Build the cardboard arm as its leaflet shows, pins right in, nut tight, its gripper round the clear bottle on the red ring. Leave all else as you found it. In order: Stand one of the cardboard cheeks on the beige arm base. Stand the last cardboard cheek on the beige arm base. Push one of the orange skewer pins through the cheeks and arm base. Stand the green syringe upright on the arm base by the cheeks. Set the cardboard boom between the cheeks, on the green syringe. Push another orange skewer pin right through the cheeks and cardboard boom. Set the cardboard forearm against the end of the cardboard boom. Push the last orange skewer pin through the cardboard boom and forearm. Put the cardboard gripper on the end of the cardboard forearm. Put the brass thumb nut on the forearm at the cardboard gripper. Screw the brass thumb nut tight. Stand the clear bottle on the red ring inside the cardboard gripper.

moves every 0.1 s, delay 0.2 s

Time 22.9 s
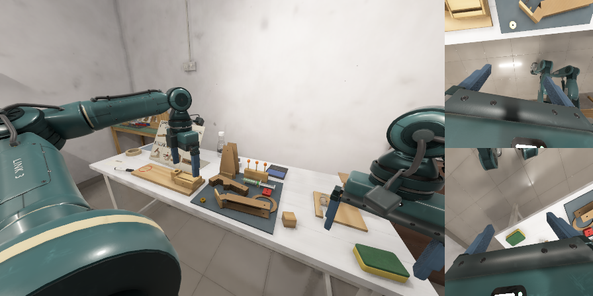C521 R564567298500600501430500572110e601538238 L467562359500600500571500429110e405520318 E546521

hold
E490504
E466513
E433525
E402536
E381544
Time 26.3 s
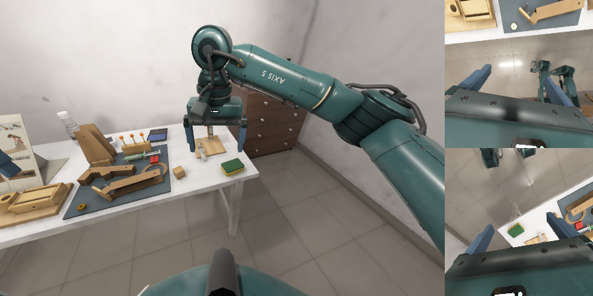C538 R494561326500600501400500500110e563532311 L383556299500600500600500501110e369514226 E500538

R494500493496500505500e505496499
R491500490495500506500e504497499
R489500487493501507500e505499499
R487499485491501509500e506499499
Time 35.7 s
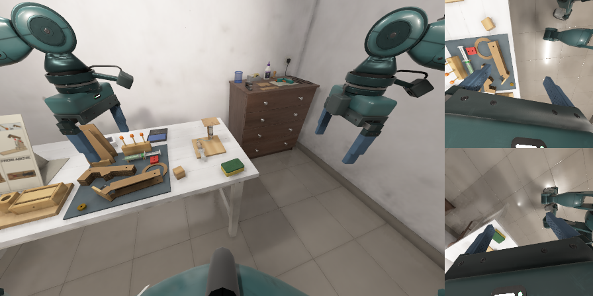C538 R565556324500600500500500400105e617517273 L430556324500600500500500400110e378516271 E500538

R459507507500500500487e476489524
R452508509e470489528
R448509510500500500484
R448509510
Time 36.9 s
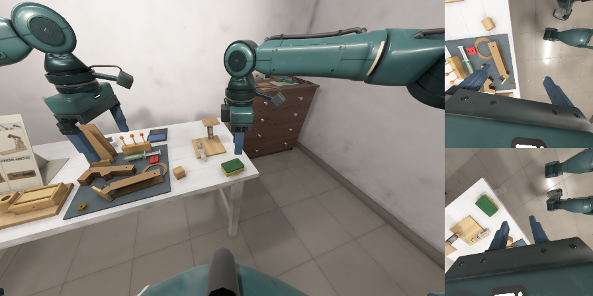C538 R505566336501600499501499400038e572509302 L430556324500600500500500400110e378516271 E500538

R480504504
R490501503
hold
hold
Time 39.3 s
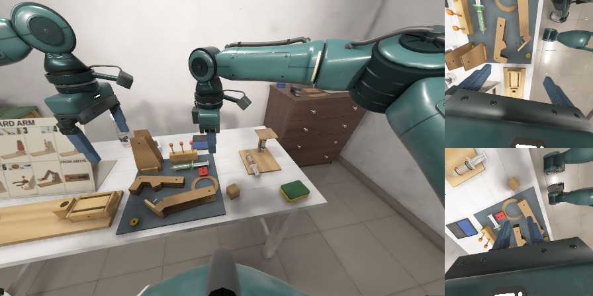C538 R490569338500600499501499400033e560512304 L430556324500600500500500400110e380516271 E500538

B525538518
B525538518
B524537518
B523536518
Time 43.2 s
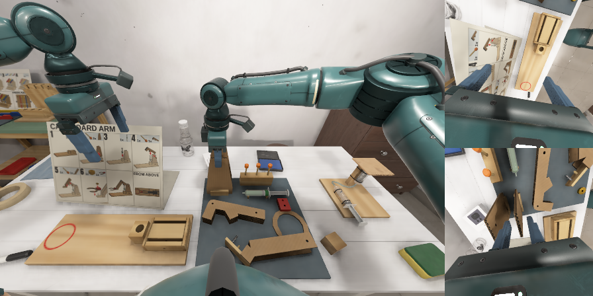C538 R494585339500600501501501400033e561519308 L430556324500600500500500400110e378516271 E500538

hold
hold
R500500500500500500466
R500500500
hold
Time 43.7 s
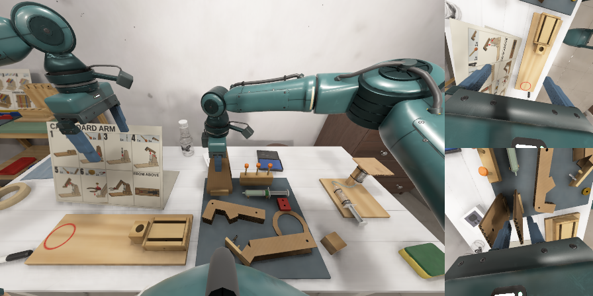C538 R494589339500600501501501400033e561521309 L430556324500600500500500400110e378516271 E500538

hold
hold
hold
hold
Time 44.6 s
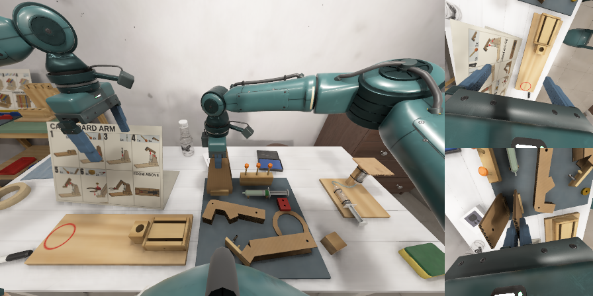C538 R494588339500600501501501400006e561520308 L431556325500600500500500400110e378515272 E500538

R500485500 L543508520e530490529
R501483500 L547509522500499500483e536490531
R503481500 L548510523e539494531
R508481499 L548510523500499500483e541498529
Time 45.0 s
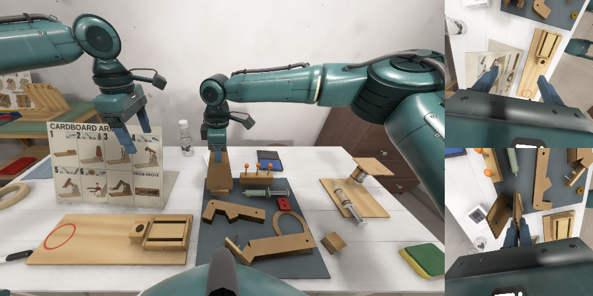C538 R494581339500600501501501400006e561517307 L446559332500600499501499400082e389512283 E500538

R521484497 L548509522e543500526
R535488495499500500500 L549509522501500499483e545502524
R543490494 L549509523e547505522
R545491493 L547510522501499500486e548507519
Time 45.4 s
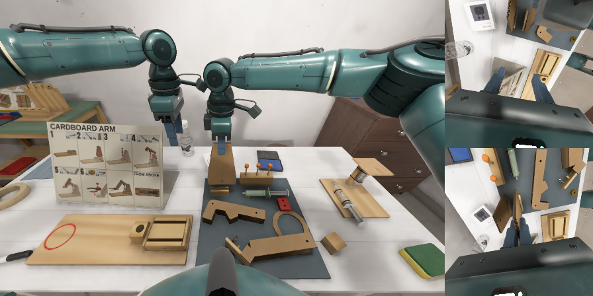C538 R498573339500600501501501400006e566514306 L467564341499600499502499400056e407510297 E500538

R541492494 L542512520e545509515
R534494495499501499500 L534513516e536511510
R524496497 L518515510e520510506
R516497498 L505515504e505507503
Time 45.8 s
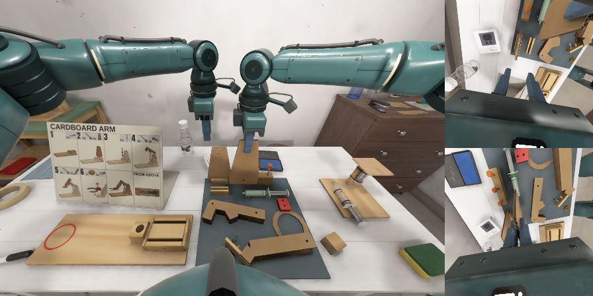C538 R517569336499600501501501400006e583512300 L488568351499600499503499400034e428513305 E500538

R508498498 L500510501
hold
hold
hold
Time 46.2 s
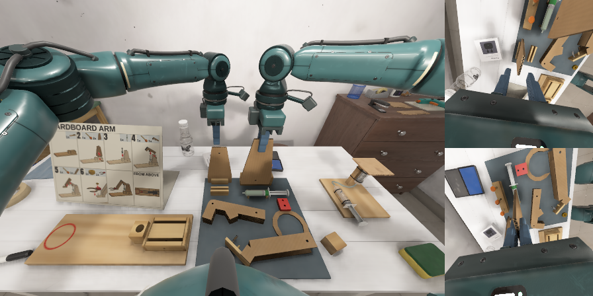C538 R525568335500600500500500400006e589512297 L493574353499600500503500400034e434517307 E500538

hold
L503506501
L506512501499501500500
L506519501
L505522501500501500500
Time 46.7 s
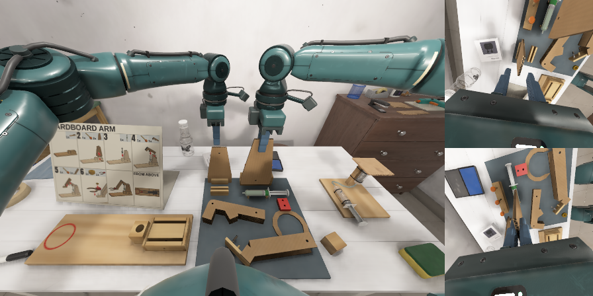C538 R525568335500600500500500400006e589512297 L493575354500600500503500400034e434517307 E500538

R500500500 L503524500
L501522500
L500519500e500505501
L500513500
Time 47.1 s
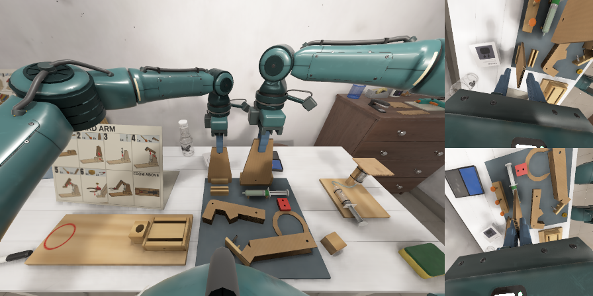C538 R525568335500600500500500400006e589512297 L496584354500600499501499400034e436522309 E500538

L500506500
hold
hold
L500500500500500500466
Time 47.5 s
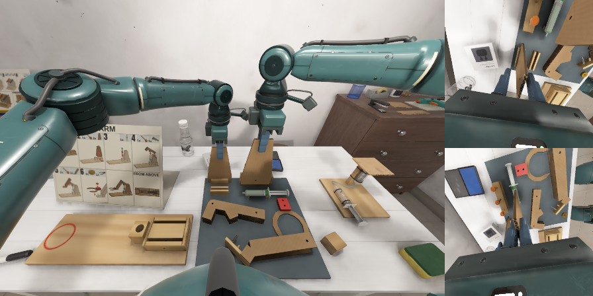C538 R525568335500600500500500400006e589512297 L496590354500600499501499400034e436524309 E500538

hold
hold
hold
hold
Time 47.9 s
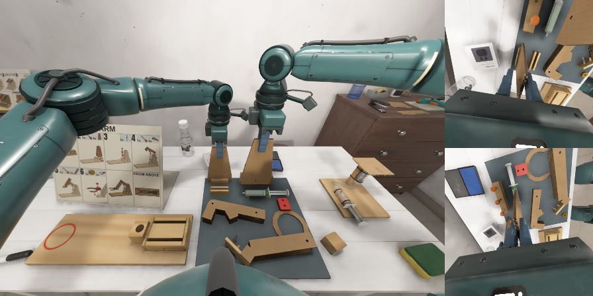C538 R525568335500600500500500400006e589512297 L495590354500600499501499400020e436524309 E500538

hold
hold
hold
hold
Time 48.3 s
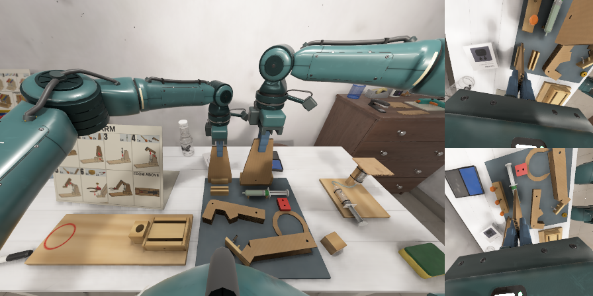C538 R525568335500600500500500400006e589512297 L495590353500600498501498400006e436524310 E500538

hold
L500493501
L500486501
L500482501
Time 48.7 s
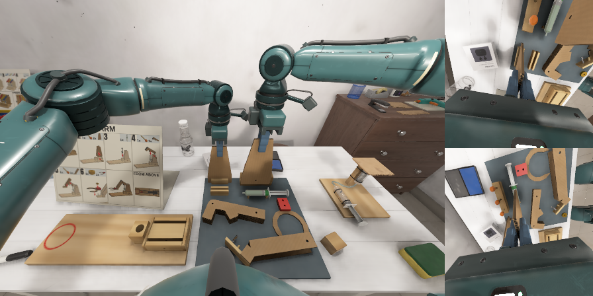C538 R525568335500600500500500400006e589512297 L496590353499600498501498400006e436524310 E500538

L500482501
L500481500
L500480500
L498474496
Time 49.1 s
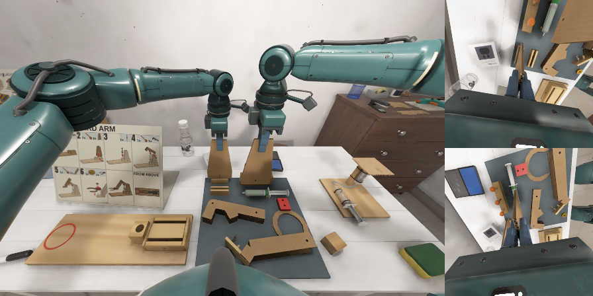C538 R525568335500600500500500400006e589512297 L495582354500600499501499400006e436522309 E500538

L495468493500501500500e494481493
R500500500 L491464490
L489464488
L491473489500500500500
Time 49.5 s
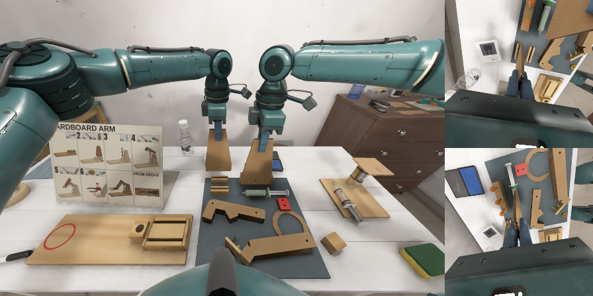C538 R525568335500600500500500400006e589512297 L494570352500600500500500400006e434516307 E500538

L495482493
L497491497
L499498499
hold
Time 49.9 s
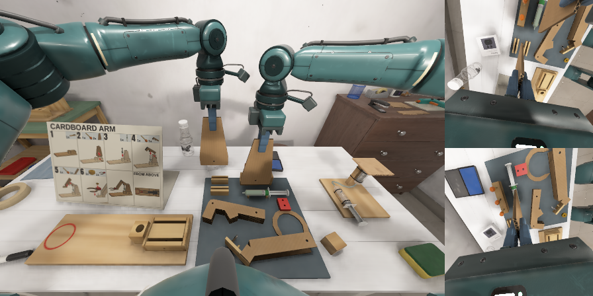C538 R525568335500600500500500400006e589512297 L491559348500600500500500400006e430510304 E500538

hold
B498501500
L500500500 B492506500
B484513500
B476520500
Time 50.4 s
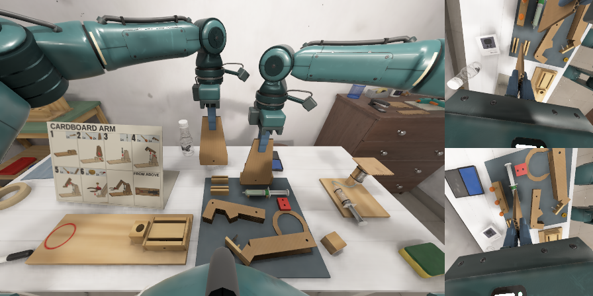C538 R525568335500600500500500400006e589512297 L490559348500600500501500400006e430509304 E500538

B469525500
B464530500
B461532500
B460533500
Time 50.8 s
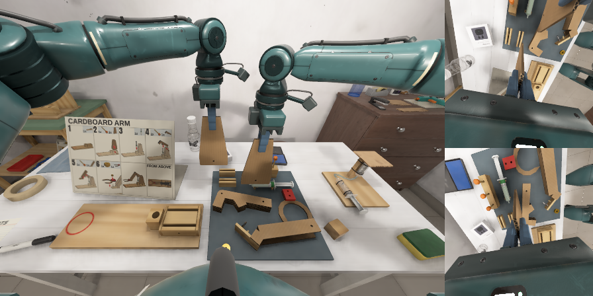C538 R525568335500600500500500400006e591512299 L490559348500600500500500400006e431509305 E500538

B461532500
B462531500
B466528500
B472523499
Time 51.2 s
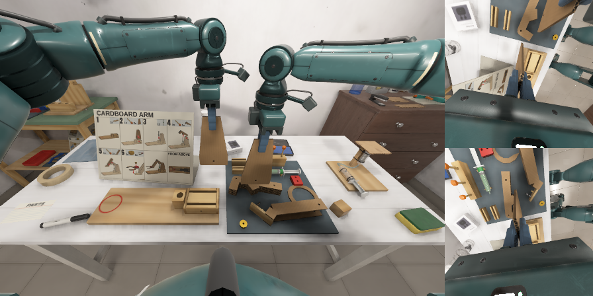C538 R525568335500600500500500400006e591512299 L490559348500600500500500400006e431509306 E500538

B478518499
B486511500
B494505501
hold
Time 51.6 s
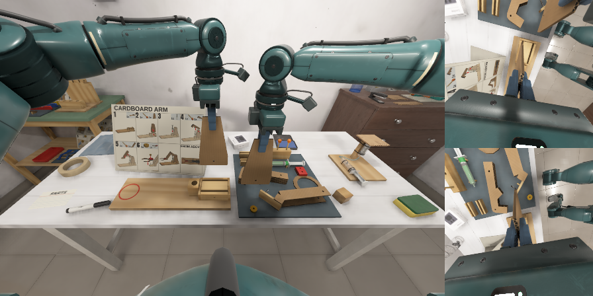C538 R525568335500600500500500400006e590512298 L490559348500600500500500400006e430509305 E500538

hold
hold
hold
L501508500
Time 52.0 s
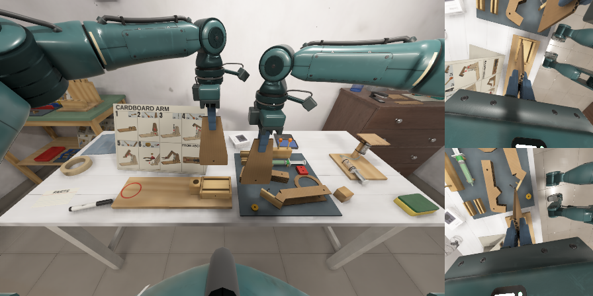C538 R525568335500600500500500400006e589512297 L490559348500600500501500400006e429509303 E500538

L502517500
L502526500
L502529500
L501525500
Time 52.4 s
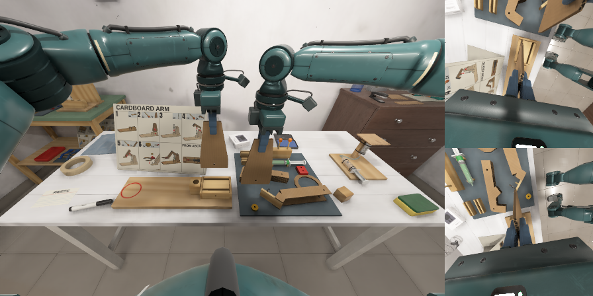C538 R525568335500600500500500400006e589512297 L491564348500600500500500400006e429511304 E500538

L501518500e498505501
L500510500
hold
L500500500
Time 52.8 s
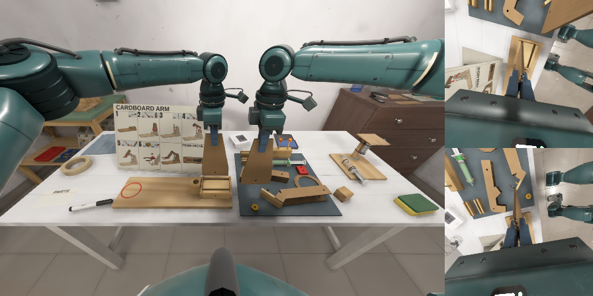C538 R525568335500600500500500400006e589512297 L492574348500600500500500400006e429516306 E500538

hold
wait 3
L501505499
L502510498
L501511498
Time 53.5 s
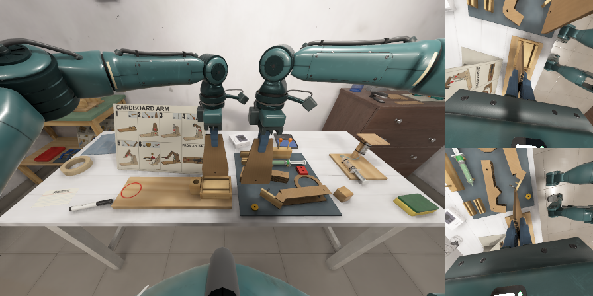C538 R525568335500600500500500400006e589512297 L492574348500600500500500400006e429516306 E500538

L501511499
L500511500
L500511500
L500514500
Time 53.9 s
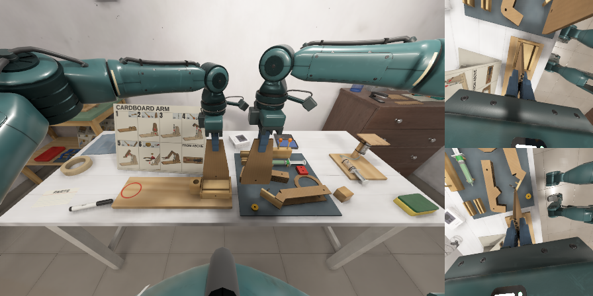C538 R525568335500600500500500400006e589512297 L492579347500600500500500400006e429518307 E500538

L500516500
L500516500
L500513500
L500508500e503500501
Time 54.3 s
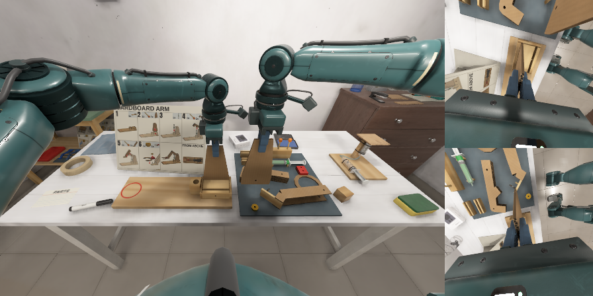C538 R525568335500600500500500400006e589512297 L492585347500600500500500400006e428521308 E500538

L500503500e502497500
hold
hold
hold
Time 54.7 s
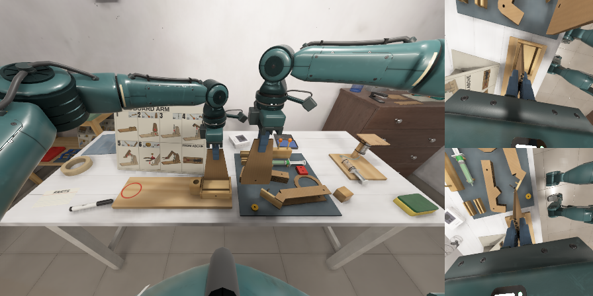C538 R525568335500600500500500400006e589512297 L492588347500600500500500400006e429522308 E500538

hold
L500500500
hold
hold
hold
L500500500500500500528
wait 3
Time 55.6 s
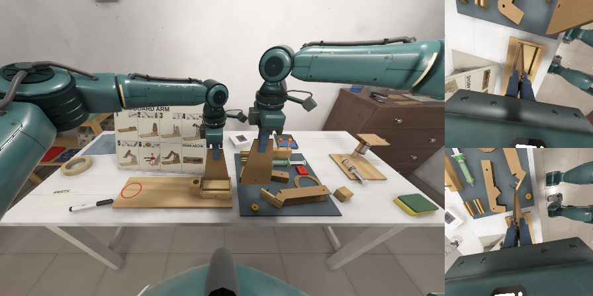C538 R525568335500600500500500400006e589512297 L492588347500600500500500400008e429522308 E500538

hold
hold
L500497500
L500490500
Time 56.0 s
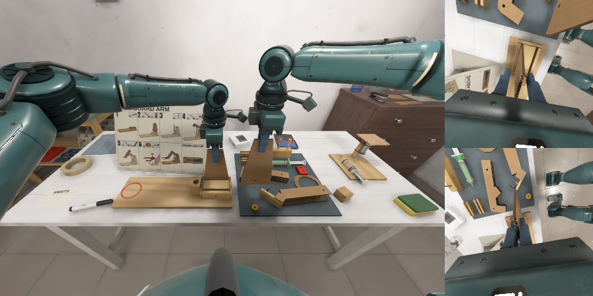C538 R525568335500600500500500400006e589512297 L492588347500600500500500400034e429522308 E500538

R497500500 L498481500
R489500500 L493471500500499502500
R478500500 L481470500499496504505
R467501500 L464483498498491506500e483486492
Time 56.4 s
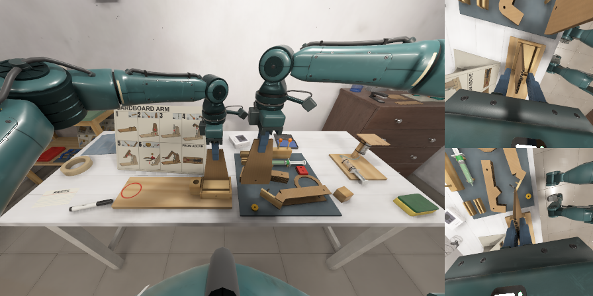C538 R524568335500600500500500400006e589512297 L492584347500600500500500400034e428520307 E500538

R458501501 L450495497498488509500e476490491
R452501501 L445501497497488510500e475494491
R450502500 L445502497497488510500e476496491
R455503500 L446501497497488510500e478498491
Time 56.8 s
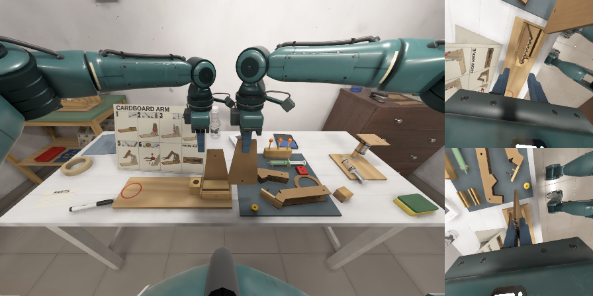C538 R511568335500600500500500400006e578511302 L478576346491600497512498401039e421514304 E500538

R465506500 L445501497497487510500e478499490
R482511500 L446501497497487510505e480499491
R494512500 L448501496497488510503e481500491
R500507500 L454501497498490509500e485500492
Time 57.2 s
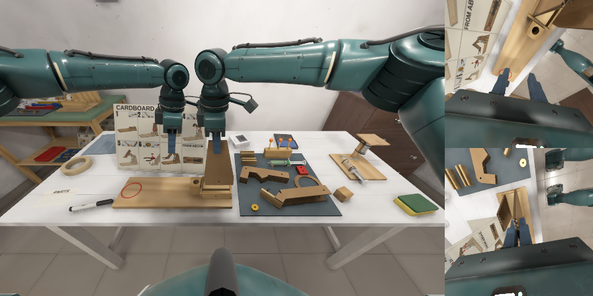C538 R492570335500600500500500400006e560512306 L453576345477597490531497405039e411513300 E500538

L462501497498491508500
R500500500 L473500498498493506500
R500500500 L484500499499496504500
L493501500
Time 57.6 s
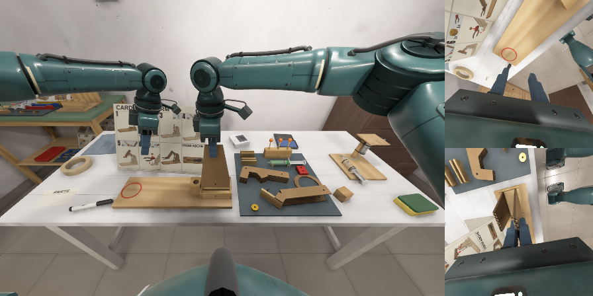C538 R490573335500600500500500400006e559513306 L433576344467593482547499412042e403513296 E500538

hold
L500500500
hold
hold
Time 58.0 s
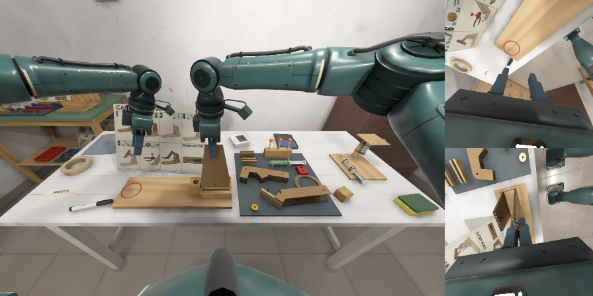C538 R490573335500600500500500400006e559513306 L428576343465591480550500413042e402514295 E500538

R500505500
R501510501
R501511501501500501500
R500510500
R500510500500500500500
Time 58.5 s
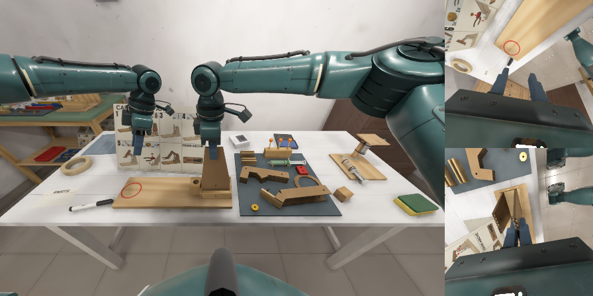C538 R490576335500600500500500400006e559515307 L428576343464591480550500413042e402514295 E500538

R500512500
R500514500e499503501
R500516500
R500515500
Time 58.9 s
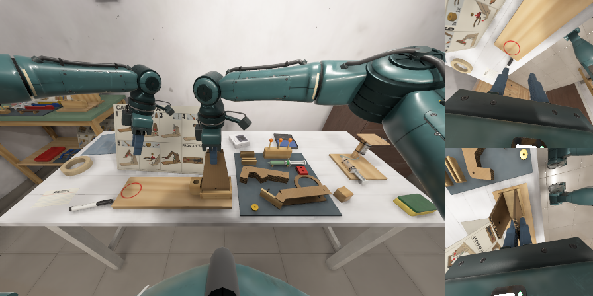C538 R490581335499600500500500400006e560517307 L428576343464591480550500413042e402514295 E500538

R500513500
R500507500
hold
hold
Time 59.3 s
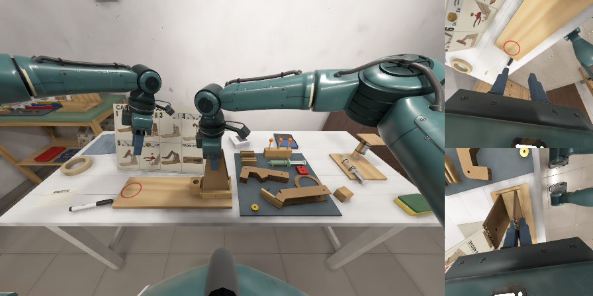C538 R490586335499600500500500400006e560519308 L428576343464591480550500413042e402514295 E500538

hold
R500500500
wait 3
R500500500500500500528
hold
hold
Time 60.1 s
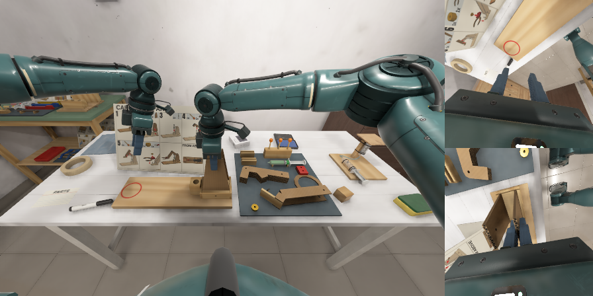C538 R490586335499600500500500400006e560519308 L428576343464591480550500413042e402514295 E500538

hold
hold
hold
R500498500 L500500497500501500500
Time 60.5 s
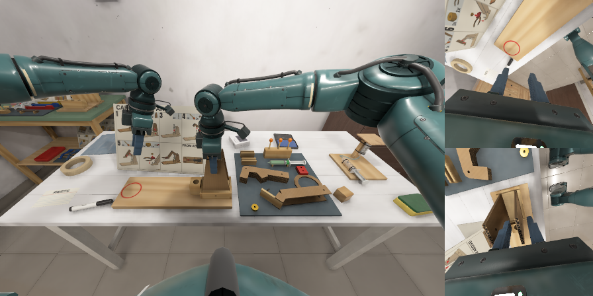C538 R490586335499600500500500400034e560519308 L428576343464591480550500413042e402514295 E500538

R500491500 L499500491500503500500
R500481501 L497500485500506500500
R498471502501502502500 L495500478500509500500
R496469504501506504504 L495499477500510500500
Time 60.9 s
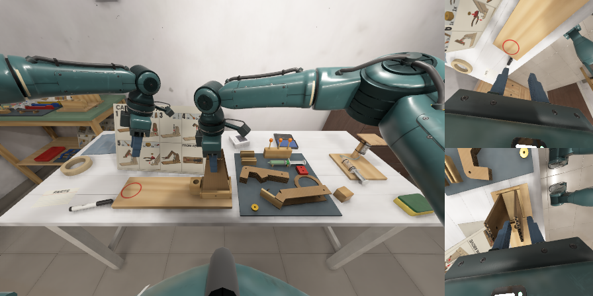C538 R490584335499600500500500400034e560519308 L428576341464591481547500412042e401513294 E500538

R494477506502510507500 L497499481500508500500
R493486509503512509500e508492496 L498500488500505500500
R492492511504513510500 L499501494
R492494510504514510500
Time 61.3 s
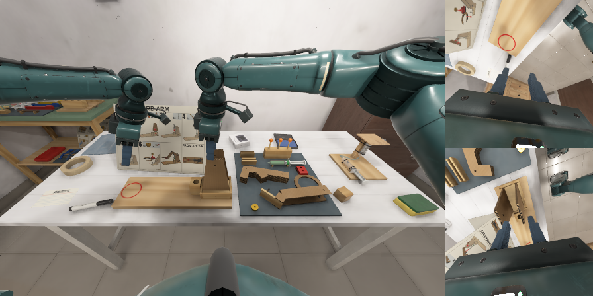C538 R488572338491600504489503401038e561515307 L426576332462591486535501406042e394512289 E500538

R492494510504514511500 L500500500
R492494511504513511500
R491494511503513510503
R491494511503514510500
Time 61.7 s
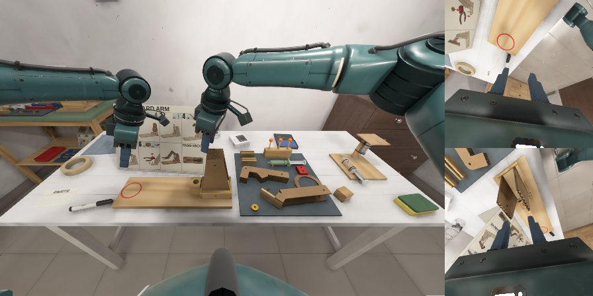C538 R485569342477597512468505405038e565513305 L426576331461591486534500406042e393512288 E500538

R492494510504514510500
R494494510504513510497
R494494509503511509500
R495495508502509507500
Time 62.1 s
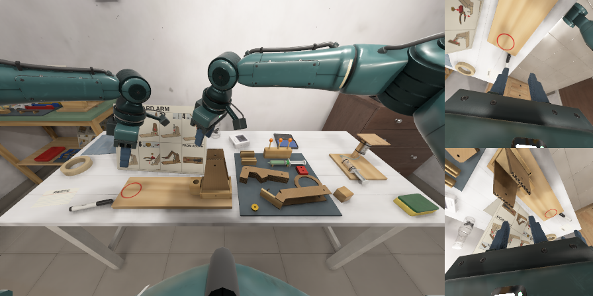C538 R481567347467591523449503414040e568513305 L426576331461591486534500406042e393512288 E500538

R496497505502506505500e501495498
R498499503502504503500
hold
hold
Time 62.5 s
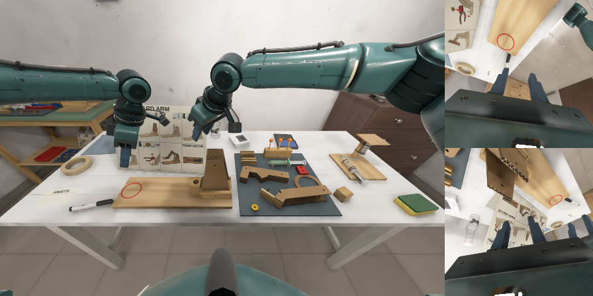C538 R479565350461587531438500421038e570512304 L426576331461591486534500406042e393512288 E500538

hold
R500499500 B503498497
B508492491
B515486483
B521480475
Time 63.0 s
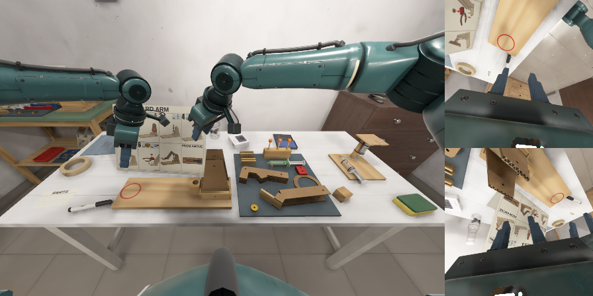C538 R479565350461587532438500422038e569512304 L426576331462591486534500406042e392513287 E500538

B527474469
B531470464
B534466460
B535465459
